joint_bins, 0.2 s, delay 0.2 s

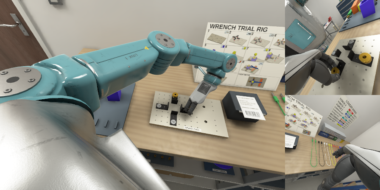R joints 144 50 -124 100 94 -65 46, 538 -279 344, 0 1 -100, 100 0 0, 96, tips 15 -12 123, 21 106 124, 4 106 125. L joints 87 13 -107 42 123 -103 -143, 482 171 39, -5 -2 -100, 98 17 -5, 19, tips 16 -30 124, 24 -64 125, 6 -64 125. Torso joints 346. Base. Head 50 50. Camera 105 59 518, 42 49 -76, 76 -65 0

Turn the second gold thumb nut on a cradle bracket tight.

128 128 128 128 128 128 128 255 128 128 128 128 128 128 128 128 128 128 127 128 127 127 127 128 55 128 137 130 129 124 129 128 124 129 128 128 128 128 128 128
